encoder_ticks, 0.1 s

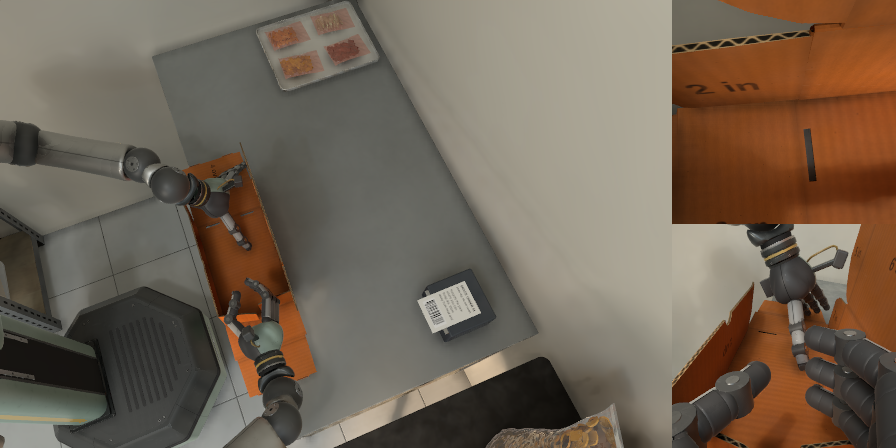R joints 29 45 -52 79 -51 47 91, 472 -100 853, -1 99 -12, 97 4 24, 23, tips 0 -18 143, 23 22 146, 0 22 146, -23 21 146. L joints 8 26 -34 107 -23 -69 141, 539 131 766, 54 -5 -84, -20 -98 -6, 126, tips 0 103 125, 23 -102 129, 0 -102 129, -23 -102 129. Torso joints 748. Base. Camera 546 -430 1929, 14 35 -93, 92 -39 0
2383,2563,1454,2942,1470,2588,3080,23,0,-18,143,23,22,146,0,22,146,-23,21,146,2140,2344,1665,3266,1789,1267,3657,126,0,103,125,23,-102,129,0,-102,129,-23,-102,129,748,0,0,2048

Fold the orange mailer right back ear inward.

2385,2555,1442,2921,1473,2604,3057,19,0,-13,142,23,19,145,0,19,145,-23,19,145,2165,2376,1593,3244,1844,1288,3641,126,0,86,138,23,-102,129,0,-102,129,-23,-84,140,746,0,0,2048
